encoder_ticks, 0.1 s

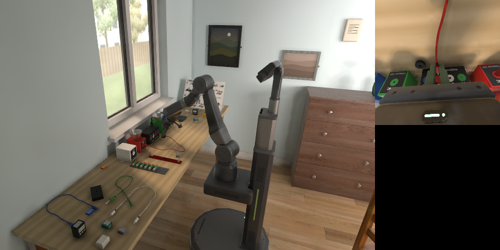R joints 14 32 90 11 33 -23, 583 -175 57, 43 0 -90, 0 100 0, 10. Torso joints 335. Base. Camera -185 1348 870, 32 -86 -40, -93 -36 1
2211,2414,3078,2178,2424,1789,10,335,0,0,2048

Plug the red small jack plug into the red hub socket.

2211,2416,3073,2177,2426,1790,0,335,0,0,2048
